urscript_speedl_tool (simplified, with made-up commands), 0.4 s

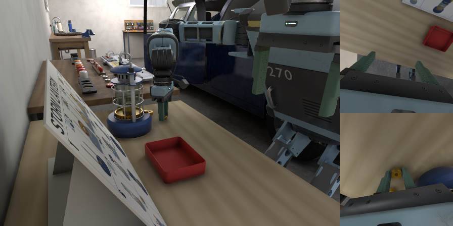R -24 333 828, 1 100 1, -30 1 -95, 32. L 186 111 360, 0 100 0, -48 0 88, 110. Base. Camera 349, 0 36 93, 100 0 0

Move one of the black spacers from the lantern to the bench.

right: speedl(in_tool([-0.001, 0.000, -0.027, 0.00, 0.00, 0.00]), a=5)
right: rq_move(158)
left: speedl(in_tool([0.000, 0.000, 0.000, 0.00, 0.00, 0.00]), a=5)
left: rq_move(0)
set_base([0.000, 0.000, 0.000])
